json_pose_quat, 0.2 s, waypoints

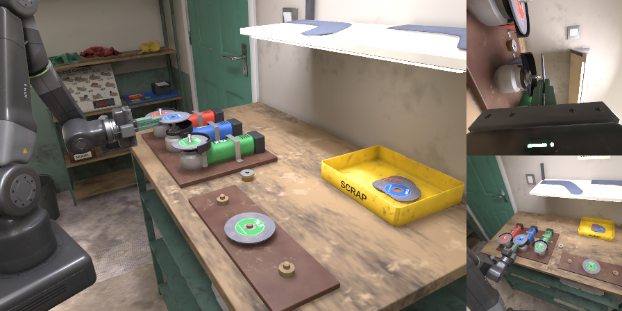R 501 34 126, 95 -32 0, 0 0 100, 2. Base. Camera -54 -884 474, 62 67 -42, 71 -70 -7
{"arm": {"position": [0.501, 0.034, 0.126], "rotation": [0.576, 0.573, 0.412, 0.412], "gripper": 0.002}, "base": [0.000, 0.000, 0.000]}

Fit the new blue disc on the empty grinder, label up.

{"arm": {"position": [0.500, 0.033, 0.123], "rotation": [0.572, 0.577, 0.417, 0.407], "gripper": 0.000}}
